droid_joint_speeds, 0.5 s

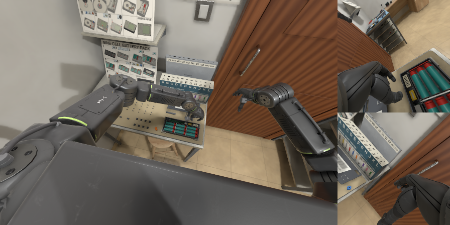R joints 28 52 -32 112 41 -71 30, 527 -263 214, 0 0 -100, 99 14 0, 81, tips 13 -10 103, 18 89 104, 3 89 105, -11 90 102, -24 88 86. L joints 68 10 -107 76 77 -36 -9, 459 -83 62, -2 12 -99, -19 97 12, 16, tips 12 -20 104, 12 -60 105, 6 -37 62, -9 -34 55, -18 -33 50. Torso joints 842. Base. Head 12 60. Camera 120 13 695, 49 11 -87, 21 -98 0

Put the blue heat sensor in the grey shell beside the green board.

[0.00, 0.00, 0.00, 0.00, 0.00, 0.00, 0.00, 0.00, 0.000, 0.000, 0.000, 0.000, 0.000, 0.000, 0.000, 0.000, 0.000, 0.000, 0.000, 0.000, 0.000, 0.000, 0.000, -0.27, -0.39, 0.30, -0.53, -1.11, -0.30, 1.59, 0.80, 0.000, 0.000, 0.000, 0.000, 0.000, 0.000, 0.000, 0.000, 0.000, 0.000, 0.000, 0.000, 0.000, 0.000, 0.000, 0.000, 0.000, 0.000, 0.000, 0.00, 0.00]
